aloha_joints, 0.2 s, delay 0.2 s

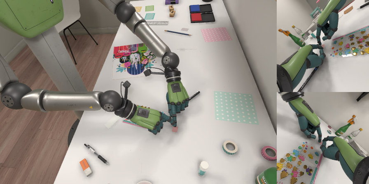R joints 30 10 -41 68 13 -36 17, 656 -37 12, 24 10 -97, 90 36 26, 0, tips 33 78 94, 29 109 121, 5 40 64, -10 38 59, -22 37 55. L joints 43 15 -50 46 85 -32 -54, 675 65 -9, 17 -21 -96, -64 72 -27, 0, tips 33 -78 94, 29 -112 121, 6 -40 64, -10 -38 59, -22 -38 55. Camera 858 -326 621, -46 49 -74, 81 57 -12
[0.747, 0.253, -0.881, 0.808, 1.476, -0.550, -0.949, 0.00, 0.033, -0.078, 0.094, 0.029, -0.112, 0.121, 0.006, -0.040, 0.064, -0.010, -0.038, 0.059, -0.022, -0.038, 0.055, 0.530, 0.180, -0.710, 1.188, 0.233, -0.630, 0.297, 0.00, 0.033, 0.078, 0.094, 0.029, 0.109, 0.121, 0.005, 0.040, 0.064, -0.010, 0.038, 0.059, -0.022, 0.037, 0.055]

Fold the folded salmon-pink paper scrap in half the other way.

[0.752, 0.258, -0.891, 0.818, 1.458, -0.554, -0.920, 0.00, 0.033, -0.078, 0.095, 0.029, -0.109, 0.122, 0.005, -0.039, 0.064, -0.010, -0.037, 0.059, -0.022, -0.038, 0.055, 0.535, 0.200, -0.709, 1.205, 0.260, -0.640, 0.285, 0.00, 0.033, 0.078, 0.095, 0.029, 0.110, 0.122, 0.005, 0.040, 0.064, -0.010, 0.037, 0.060, -0.022, 0.037, 0.055]
